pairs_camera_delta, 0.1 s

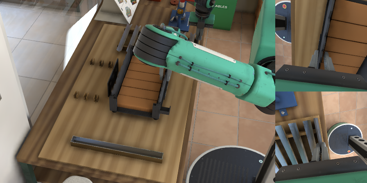R 290 -259 1754, -1 71 71, 98 15 -14, 4. L 112 -59 1516, -2 71 70, -98 -16 14, 18. Base. Camera 1121, 2 -71 -71

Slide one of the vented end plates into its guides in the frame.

R: position x=+0 y=-5 z=-5 rotation rx=+0.1 ry=+0.0 rz=+0.0 grip=-4 | L: position x=+1 y=-5 z=-5 rotation rx=+0.0 ry=+0.0 rz=+0.1 | base forward=+0 left=+0 turn_left=+0.0
